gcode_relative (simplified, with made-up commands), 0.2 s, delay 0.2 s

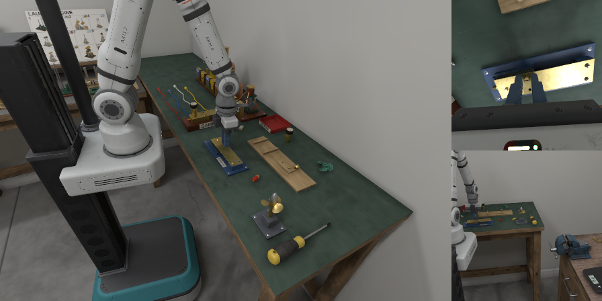R 398 -50 925, 0 0 -100, 6 -100 0, 15. Camera 199 -725 1426, 23 76 -61, 96 -27 3

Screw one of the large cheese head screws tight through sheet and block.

G91 G1 X0.0 Y0.1 Z-0.3 A0.0 B0.0 C24.9 S14.5
